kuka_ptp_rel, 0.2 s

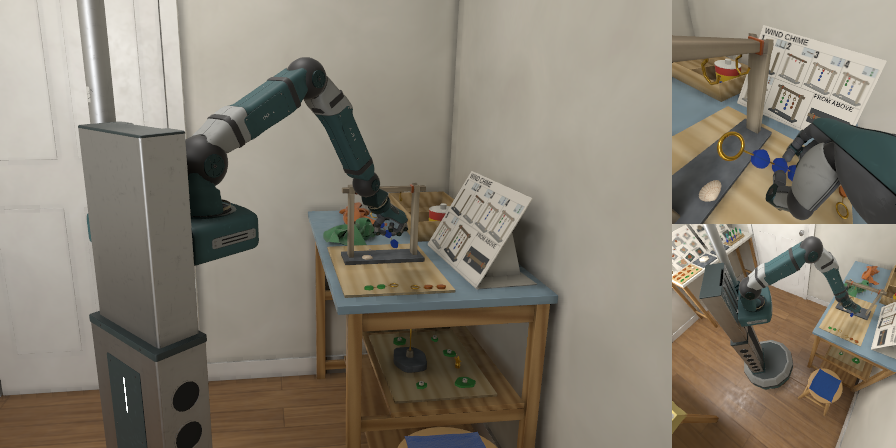R joints 4 54 95 -8 42, 709 -12 122, 19 39 -90, 80 -59 -9, 8, tips 18 31 106, 18 63 108, 6 45 63. Torso joints 749. Base. Camera -661 -1048 648, 71 65 -27, 67 -74 0

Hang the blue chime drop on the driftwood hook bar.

PTP_REL {A1 -0.15, A2 -0.51, A3 -0.61, A4 1.78, A5 8.40}
GRIP(0.0)
